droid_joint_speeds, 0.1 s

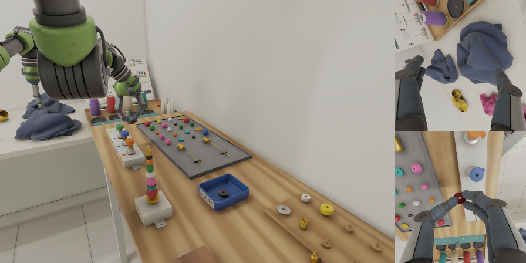R joints -37 10 86 -39 -86 -104, 491 3 112, 0 0 -100, -77 63 0, 8, tips 0 -13 144, 12 12 146, -12 12 146. L joints 28 8 94 -6 -108 -8, 521 467 148, 49 27 -83, -80 -25 -55, 126, tips 0 75 145, 12 -74 147, -12 -74 147. Torso joints 812. Base. Camera -157 -542 419, 84 37 -40, 41 -91 1

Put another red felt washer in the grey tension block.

[-0.23, 0.49, -0.70, -0.02, 0.22, 0.11, 1.00, 0.000, 0.000, 0.000, 0.000, 0.000, 0.000, 0.000, 0.000, 0.000, 0.00, 0.00, 0.00, 0.00, 0.00, 0.00, 0.00, 0.000, 0.000, 0.000, 0.000, 0.000, 0.000, 0.000, 0.000, 0.000, 0.000, 0.000, 0.000, 0.00]
